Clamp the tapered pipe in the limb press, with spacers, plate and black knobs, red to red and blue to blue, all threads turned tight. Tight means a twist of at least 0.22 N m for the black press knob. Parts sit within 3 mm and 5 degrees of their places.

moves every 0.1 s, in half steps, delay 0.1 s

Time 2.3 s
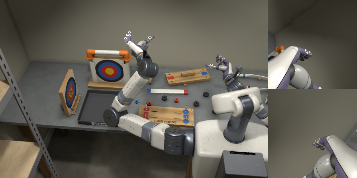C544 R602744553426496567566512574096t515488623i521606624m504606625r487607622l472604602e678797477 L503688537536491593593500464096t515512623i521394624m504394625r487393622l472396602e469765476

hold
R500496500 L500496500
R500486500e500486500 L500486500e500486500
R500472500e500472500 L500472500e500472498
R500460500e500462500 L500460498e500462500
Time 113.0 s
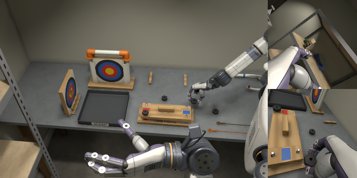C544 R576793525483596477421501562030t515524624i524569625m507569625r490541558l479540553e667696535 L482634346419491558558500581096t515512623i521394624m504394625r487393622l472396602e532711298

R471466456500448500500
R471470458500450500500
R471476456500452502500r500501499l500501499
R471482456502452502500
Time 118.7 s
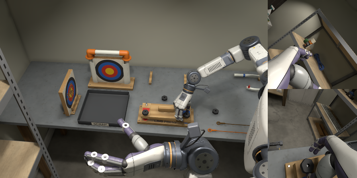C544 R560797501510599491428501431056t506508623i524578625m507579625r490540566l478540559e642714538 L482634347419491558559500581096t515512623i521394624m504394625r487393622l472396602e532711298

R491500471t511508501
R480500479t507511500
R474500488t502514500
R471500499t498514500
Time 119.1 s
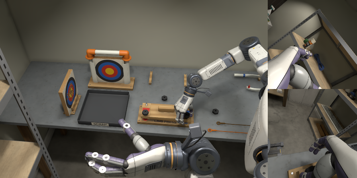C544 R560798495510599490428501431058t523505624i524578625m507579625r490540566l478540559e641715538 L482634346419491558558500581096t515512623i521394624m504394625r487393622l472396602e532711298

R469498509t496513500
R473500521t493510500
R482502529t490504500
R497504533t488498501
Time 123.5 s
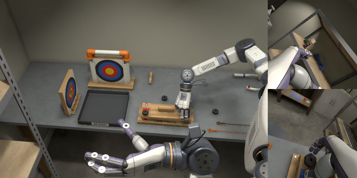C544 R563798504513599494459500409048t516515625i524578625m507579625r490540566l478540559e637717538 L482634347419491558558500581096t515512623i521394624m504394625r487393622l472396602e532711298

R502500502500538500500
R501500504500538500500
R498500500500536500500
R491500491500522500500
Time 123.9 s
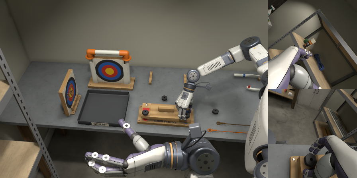C544 R563798504511599491435500424048t516515625i524578625m507579625r490540566l478540559e643714538 L482634346419491558558500581096t515512623i521394624m504394625r487393622l472396602e532711298

R485500482
R488500476
R494500473
R495500468t501506499
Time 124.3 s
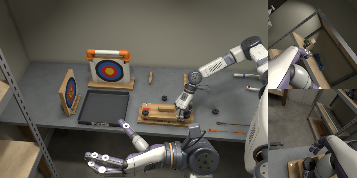C544 R561798501510599490428501431053t514511625i524578625m507579625r490540566l478540559e643714538 L482634347419491558558500581096t515512623i521394624m504394625r487393622l472396602e532711298

R489500467t502510499
R480500475t501514499
R472498480t499517499
R477498473500488502500t495519499e474506500
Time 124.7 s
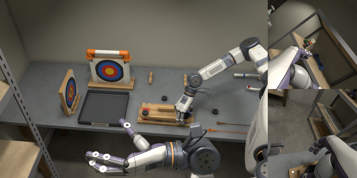C544 R561798496511599490428501431059t519504624i524578625m507579625r490540566l478540559e641716538 L483634347419491558558500581096t515512623i521394624m504394625r487393622l472396602e532711298

R493498469500476502500t492520499
R522500488500470500500t492514499
R551500512498468500500t497501500
R548500537498470500500t500493501
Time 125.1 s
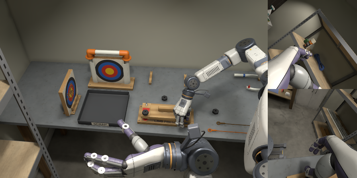C544 R560798491511599492438501422039t514524623i524578625m507579625r490540566l478540559e638716538 L481635346419491558558500581096t515512623i521394624m504394625r487393622l472396602e532711298

R529500552500470500500t501490501
R496500553500470500500t501491501
R472502543500474498500t501496500
R476502524500484498500
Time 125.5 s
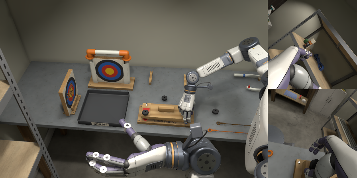C544 R566798501512599494457500410047t514517624i524578625m507579625r490540566l478540559e640716538 L483634346419491558558500581096t515512623i521394624m504394625r487393622l472396602e532711298

hold
R500498500
hold
Rt500505500i500495500m500495500
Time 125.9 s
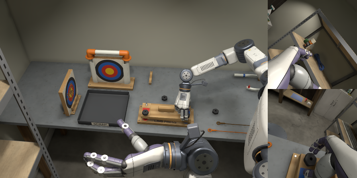C544 R563798504513599494464500407048t515515624i524578625m507579625r490540566l478540559e636718538 L482634346419491558558500581096t515512623i521394624m504394625r487393622l472396602e532711298

R500500498502506500500
R499500496502512502500
R501500496500518502500t500504500i500495500m500495500
R502498500500522500500m500495500
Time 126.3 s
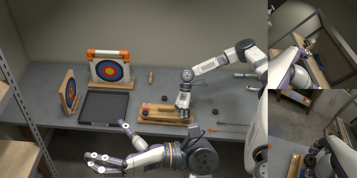C544 R563798503513599495460500408039t515519624i524574625m507574625r490540566l478540559e637717538 L482634347419491558558500581096t515512623i521394624m504394625r487393622l472396602e532711298

R502498502500528500500t500503500i500496500
R500500502500534500500t500503500i500496500m500495500
R500500500500542500500t500499500i500496500m499500500
R500500502500548500500i500495500
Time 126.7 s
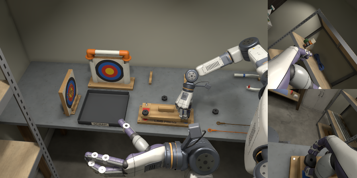C544 R563798503511599492441500419033t515522624i524569625m507570625r490540566l478540559e642715538 L482634346419491558558500581096t515512623i521394624m504394625r487393622l472396602e532711298

R500502502500554502500t501513498i499495499m499494498r500500499e533472503
R501502504500558502500t503526493i498489496m500488495r500500497l501500498
R501500504500556500500t504535488i497484495m500483494
R500500502500550500500t504530490i497485495m500485494r500500497l501501497
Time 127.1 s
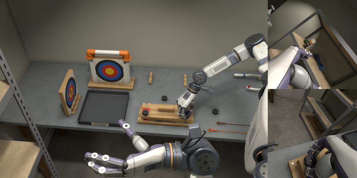C544 R563798503507599489415500448030t514523624i525567625m506569625r490540565l478540559e648710539 L482634346419491558558500581096t515512623i521394624m504394625r487393622l472396602e532711298

R500500502500548500500t505532489i497484495m499483494r500500497
R501500504500548500500t506533488i497483494m499482493r500500497l500500498
R501500504500546500500t508533488r500500497l500500498
R501500504500548500500r500500497l500500498
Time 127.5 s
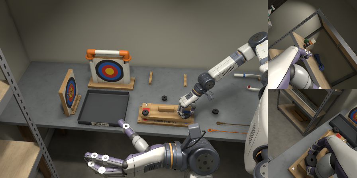C544 R564798503503599487402500482028t511525624i524566625m507569625r490540561l479540556e652708538 L482634346419491558558500581096t515512623i521394624m504394625r487393622l472396602e532711298

R501500504500552500500l500501498
R501500506500556500500m498481492r500501497l500501498
R501500506500560500500t511533488i497484495l500501498
R501500506500554502500
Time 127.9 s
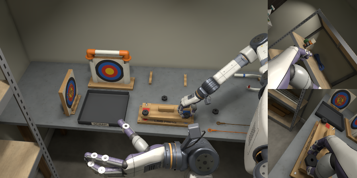C544 R563798503498599486402500518028t510525624i525566625m507569625r490540558l478541553e654711538 L482634346419491558558500581096t515512623i521394624m504394625r487393622l472396602e532711298

R501500506502538502500
R501500508502526500500t513533487i496486495r499501499l500500499
R501500506500524498500
R501500506500524500500
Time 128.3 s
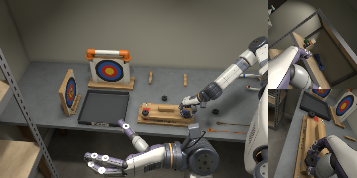C544 R563798503493599488411499545027t510525623i525565625m505569625r490541557l478542552e653715537 L482634346419491558558500581096t515512623i521394624m504394625r487393622l472396602e532711298

R501500506502522500500t514533487i496484494r500502499
R501500506502522498500
R501500506500524498500
R500500502500498500500t515533487
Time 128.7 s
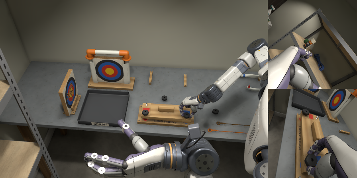C544 R563798503491599489419499558027t510525623i525565625m505569625r490543556l478542551e652717536 L482634346419491558558500581096t515512623i521394624m504394625r487393622l472396602e532711298

hold
hold
hold
Rt515533487
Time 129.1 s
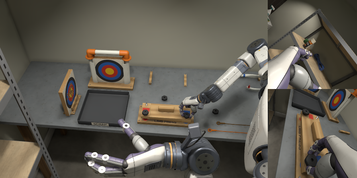C544 R563798503491599489417499556027t511525624i524566625m505569625r490543555l478542551e652717536 L482634347419491558558500581096t515512623i521394624m504394625r487393622l472396602e532711298

Rt513529490i497486495m500484493
Rt506512498i499494499m500493498
R500498502t499500500i500501500m500501500
Rt499498500i500503500m500503500
R500496500t500496500i500505500m500505500
